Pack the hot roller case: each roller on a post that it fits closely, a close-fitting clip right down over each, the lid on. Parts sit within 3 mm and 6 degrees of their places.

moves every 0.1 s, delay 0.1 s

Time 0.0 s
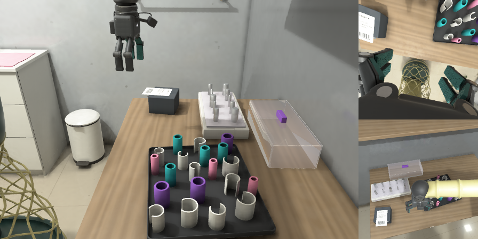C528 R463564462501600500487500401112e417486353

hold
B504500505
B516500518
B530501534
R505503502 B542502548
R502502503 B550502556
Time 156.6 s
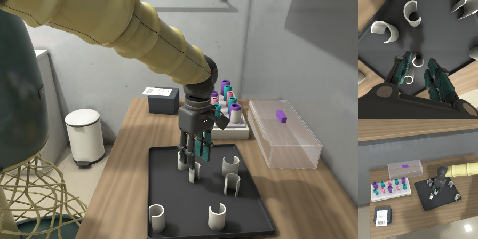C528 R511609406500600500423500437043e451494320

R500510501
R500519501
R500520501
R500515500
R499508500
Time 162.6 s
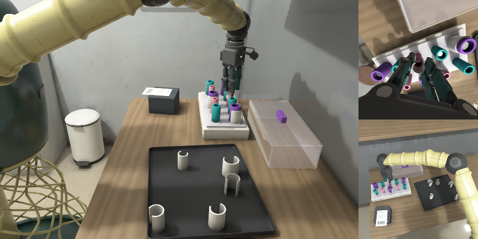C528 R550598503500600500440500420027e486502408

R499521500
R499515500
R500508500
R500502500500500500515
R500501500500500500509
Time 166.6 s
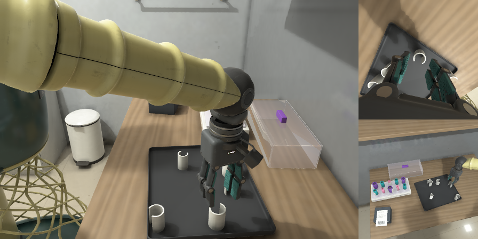C528 R522606367500600501407500464049e433502300

R500507500
hold
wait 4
R500499502
hold
hold
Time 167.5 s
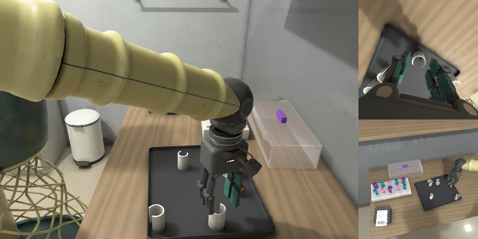C528 R522609366500600500407500464049e434503300

R499500500
hold
R499505500
R499515501
R498520500
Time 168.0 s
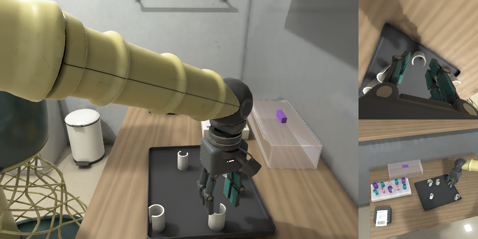C528 R522609367500600500407500464049e435504300

R499518500
R499512500
hold
hold
hold
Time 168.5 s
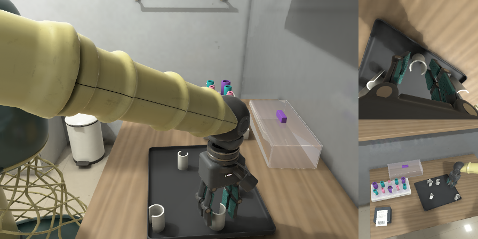C528 R521618366500600500407500464049e437506300

R500500501500500500474
hold
hold
hold
R499493500
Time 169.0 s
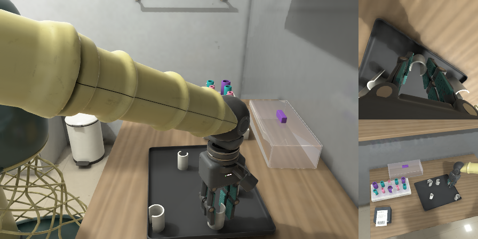C528 R522618367500600500407500464034e437506300

R499482500
R500468501500499500500
R500456502499496500500
R501451508499494500500
R501452517500492500500
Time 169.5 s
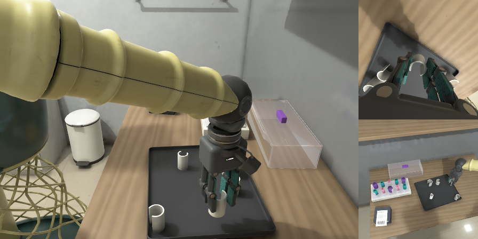C528 R521605367500600500408500462034e433503299

R503460528500491501500
R505471540500491501500
R505484549500491500500
R505494552500491500500
R505499552500491500500
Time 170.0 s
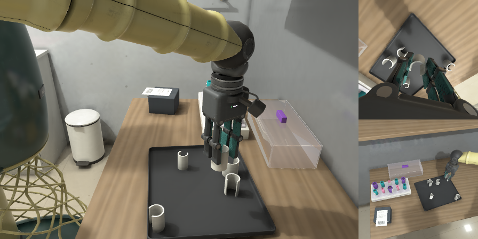C528 R523587384500600500415500448034e437493308

R506500553501491500500
R506500553501491500500e526489536
R505500553501491500500e525490537
R505500553501491499500e525493537
R506501553501490499500e524496537
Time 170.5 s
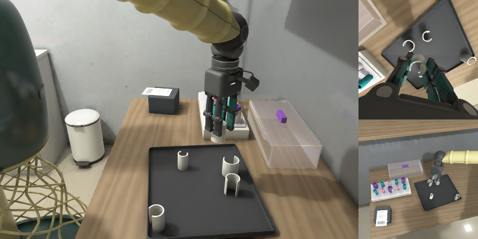C528 R527586412499600499425499434034e452486329

R506500552501491500500e523497538
R505500553501491500500
R505500553501491499500
R506500553500491499500
R506500552500491500500
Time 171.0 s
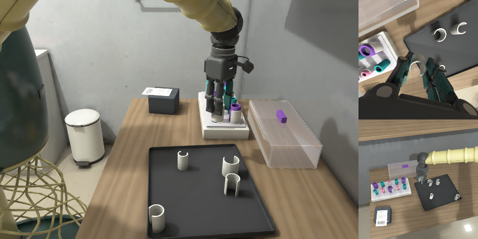C528 R530587441500600500438500422034e465484350

R506501552501491500500
R505501548501491500500e515503538
R504502542501493500500
R503502532501495499500
R502504519
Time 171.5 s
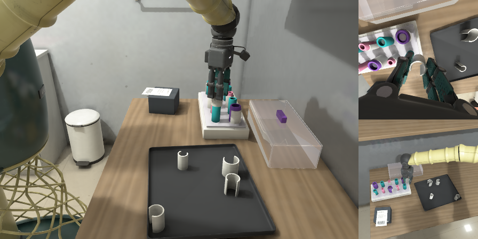C528 R533587467499600500451499413034e475486372

R501503509
R500502504500500500500
R500501502
hold
hold
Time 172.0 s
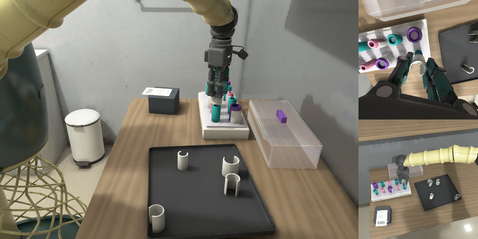C528 R533588473500600500453500412034e477488377

R500500499
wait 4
R500500500
hold
hold
R500501500
R501503500
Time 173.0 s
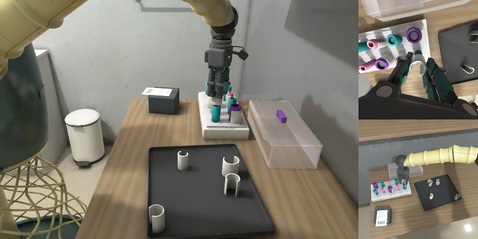C528 R533589473500600500453500412034e477488376

R501505499
R500505500
R499505500
R499505501
R500505501
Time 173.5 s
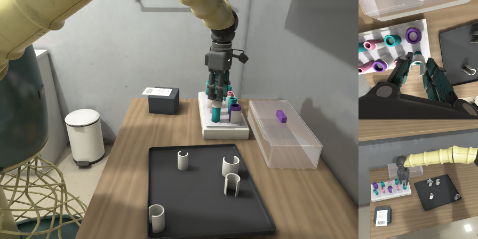C528 R534592473500600500453500412034e477489376

R500505500
R500504500
hold
hold
hold
R500509500
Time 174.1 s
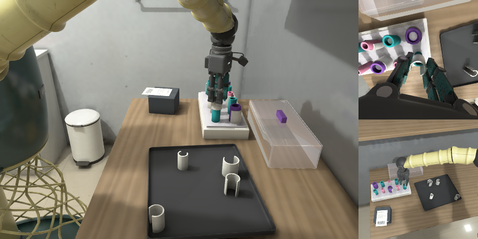C528 R534594473500600500453500412034e478490377

R500519500
R500525500
R499525500e505508505
R499520500
R499515500
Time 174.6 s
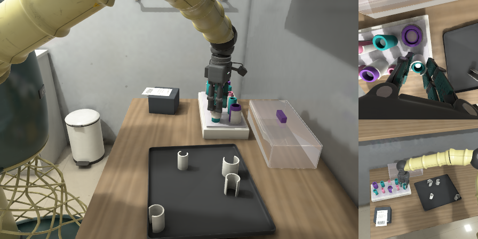C528 R534602473500600500453500412034e481494378

R500508500
R500503500500500500514
R500503500500500500509
hold
hold
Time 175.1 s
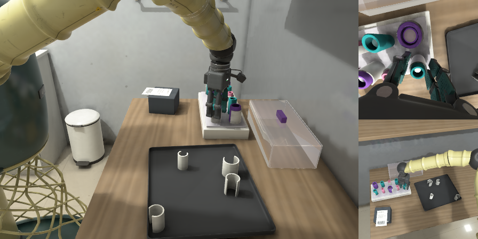C528 R534608472500600500453500412045e482496379

R499497500
R500492501
R500485500
R500478500
R500475498
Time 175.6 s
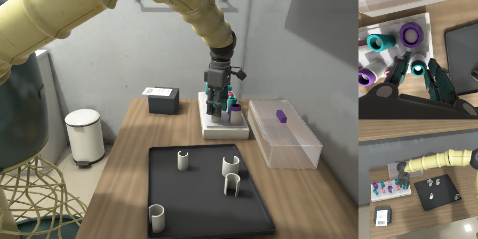C528 R534604472500600500453500412043e481494378

R501476487500502500500
R501480474500505500514e488487479
R502488461500510500500
R503495454499514500500
R503499452499516501500
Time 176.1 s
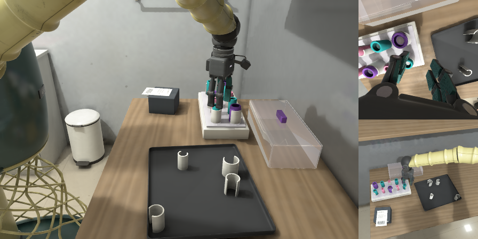C528 R534593462501600500446501416057e475488368

R503499451500517500500
R502500451500517500500e483495468
R503499452500517500500e483495471
R503501453499516501500e484497472
R503505453499516501500
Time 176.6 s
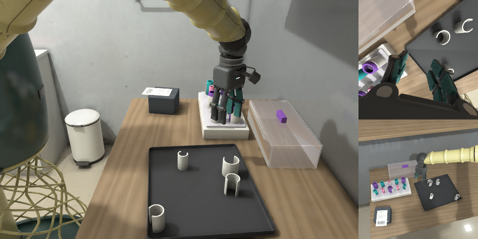C528 R536593435500600501423501437057e467486350

R502514456499517500500
R502524463499517500500
R501530476499514500500
R501529488499511500500
R500522495500506500500
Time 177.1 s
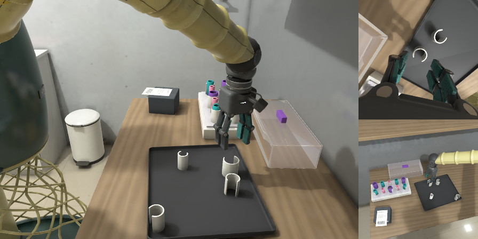C528 R537602414500600500407500463057e462489339

R499513499500502500500
R499506500
R500502501
hold
R500500500
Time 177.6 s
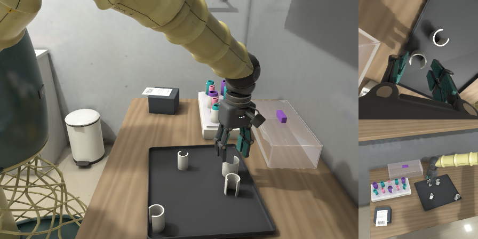C528 R537609413500600500405500468057e464492339

hold
hold
R500510500
R500519500e507505505
R500520500
R500514501
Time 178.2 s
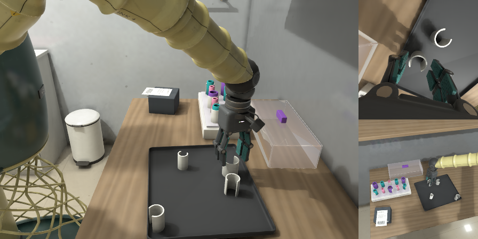C528 R537613413500600500405500468057e466493340

R499508501
hold
hold
hold
hold
R499499500500500500474
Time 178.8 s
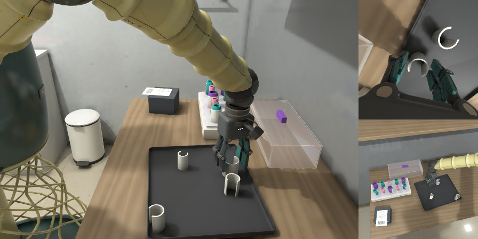C528 R537618413500600500405500468057e467495341

hold
hold
hold
R500498500
R500488500
R500475501
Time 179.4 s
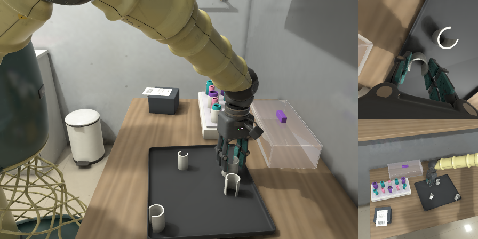C528 R537618413500600500405500468042e467494341

R500461502500497500500
R500452504500494500500
R501451513499492500500e489482503
R503455524499490500500e496483513
R504468538499489500500e505488524
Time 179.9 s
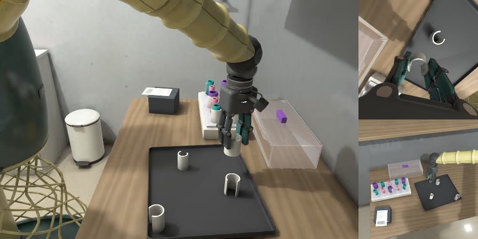C528 R537597415500600500408501461042e461487338

R505480547500489500500e513494531
R505492552500489500500e518499536
R506497554501488500500e520502538
R505501554501488500500e520504539
R506500553501489500500e518505539
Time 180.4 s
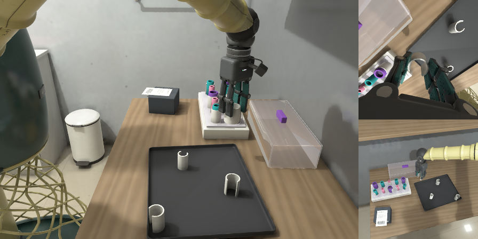C528 R540587440500600499419500442042e468484355

R506500553501489500500
R505501553500489500500
R505500554500489499500
R505500554501489499500
R505500553501489499500e512509542
